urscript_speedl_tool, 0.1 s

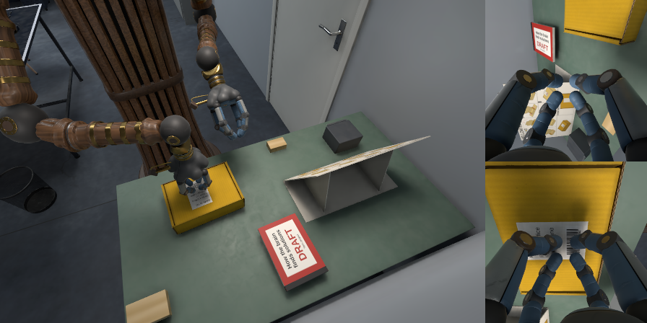R -190 750 439, 1 100 -2, 37 2 93, 24, tips 0 -22 179, 22 0 179, 0 22 179, -22 0 179. L -37 639 586, 34 63 -70, -84 54 8, 22, tips 0 21 179, 21 0 178, 0 -21 179, -21 0 179. Base. Camera 849, -2 81 58, 100 2 0

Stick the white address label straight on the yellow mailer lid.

speedl(in_tool([0.021, 0.017, 0.040, 0.00, 0.00, 0.00]), a=5) # right
rq_move(224) # right
set_thumb([0.000, 0.000, 0.000]) # right
set_index([0.000, 0.000, 0.000]) # right
set_middle([0.000, 0.000, 0.000]) # right
set_ring([0.000, 0.000, 0.000]) # right
speedl(in_tool([0.000, 0.000, 0.000, 0.00, 0.00, 0.00]), a=5) # left
rq_move(226) # left
set_thumb([0.000, 0.000, 0.000]) # left
set_index([0.000, 0.000, 0.000]) # left
set_middle([0.000, 0.000, 0.000]) # left
set_ring([0.000, 0.000, 0.000]) # left
set_base([0.000, 0.000, 0.00])
